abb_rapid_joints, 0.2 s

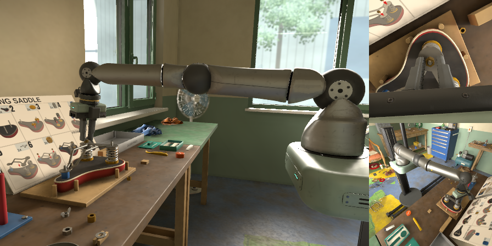R joints 11 85 79 23 -80 84 -146, 805 -2 130, 12 0 -99, -37 -93 -5, 19. Torso joints 548. Base. Camera 270 707 313, 24 -96 -15, -97 -25 3
MoveAbsJ [11.4,85.2,79.3,23.5,-79.6,83.7,-146.1], vmax, fine, tool0;
g_MoveTo 18.7;
Set_torso [548.2];
Set_base [0.0,0.0,0.0];

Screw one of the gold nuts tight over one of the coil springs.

MoveAbsJ [12.2,85.0,79.2,25.0,-79.3,83.3,-149.3], vmax, fine, tool0;
Set_base [0.0,0.2,0.0];
